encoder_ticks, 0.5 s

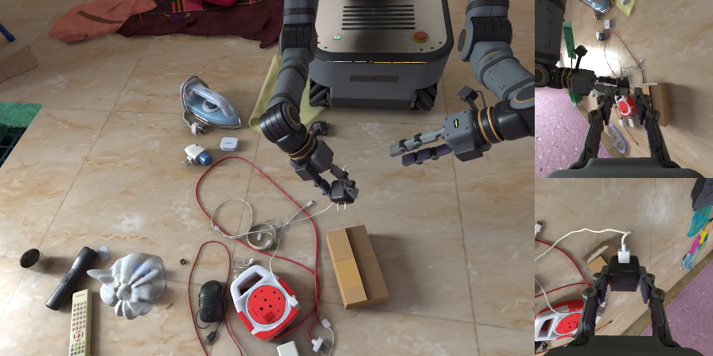R joints 42 -2 64 33 -92 18, 648 -73 206, 16 57 -80, 14 79 59, 45. L joints 48 0 65 52 -109 22, 606 48 307, -6 -74 -67, -7 67 -74, 34. Torso joints 16. Camera 1070 -85 915, -52 -19 -83, -17 98 -12
2522,2029,2774,2428,996,2248,45,2595,2049,2793,2636,809,2299,34,16

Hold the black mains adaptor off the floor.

2557,2016,2644,2391,980,1774,36,2590,2116,2814,2702,777,2301,34,16
